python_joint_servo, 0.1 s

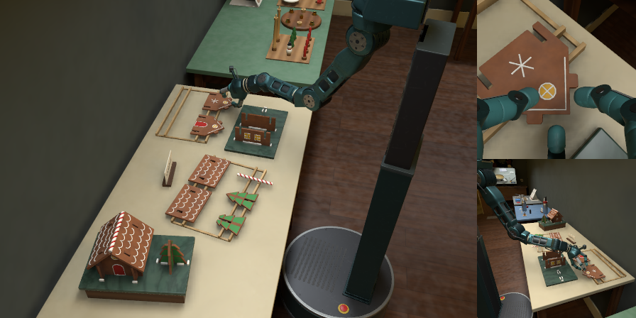R joints 21 21 63 52 -29 85, 646 -197 69, 53 -36 -77, -80 -51 -32, 40, tips 0 -28 152, 24 14 153, -24 14 152. Torso joints 813. Base. Camera -106 1367 1284, 31 -67 -68, -91 -42 0
arm.servo_j([0.369, 0.374, 1.103, 0.899, -0.508, 1.485])
arm.gripper.move(0.040)
arm.move_thumb(0.000, -0.028, 0.152)
arm.move_index(0.024, 0.014, 0.153)
arm.move_middle(-0.024, 0.014, 0.152)
torso.move(0.813)
base.move(0.000, 0.000, 0.000)

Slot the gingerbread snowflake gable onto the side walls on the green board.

arm.servo_j([0.373, 0.410, 0.975, 1.047, -0.461, 1.321])
arm.gripper.move(0.039)
arm.move_index(0.024, 0.015, 0.153)
arm.move_middle(-0.024, 0.015, 0.152)
